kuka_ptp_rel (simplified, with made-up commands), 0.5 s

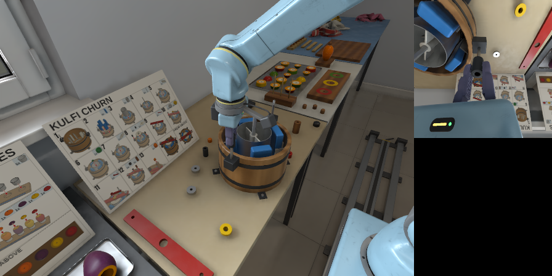R joints 12 17 20 113 -23 60 -20, 484 30 214, 0 0 -100, -26 97 0, 18. Torso joints 471. Base. Camera 243 393 564, 52 -59 -62, -78 -62 -6

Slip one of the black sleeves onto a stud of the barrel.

PTP_REL {A1 -1.17, A2 3.63, A3 -1.05, A4 3.33, A5 0.34, A6 -8.07, A7 4.34}
GRIP(0.0)
